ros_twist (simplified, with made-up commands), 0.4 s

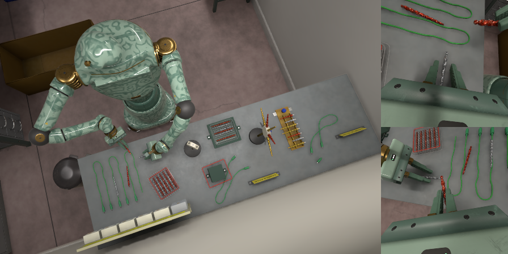R 423 -139 90, 63 24 -74, 35 -94 0, 8. L 497 -47 17, 3 -67 -74, -100 -4 0, 29. Base. Camera 674 178 1463, -18 6 -98, 29 96 1

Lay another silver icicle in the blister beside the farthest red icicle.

right_twist: {linear: {x: 0.000, y: 0.000, z: 0.000}, angular: {x: 0.00, y: 0.00, z: 0.00}}
right_gripper: {position: 0.005}
left_twist: {linear: {x: 0.000, y: 0.001, z: -0.005}, angular: {x: 0.00, y: 0.00, z: 0.00}}
left_gripper: {position: 0.007}
cmd_vel: {linear: {x: 0.000, y: 0.000}, angular: {z: 0.000}}
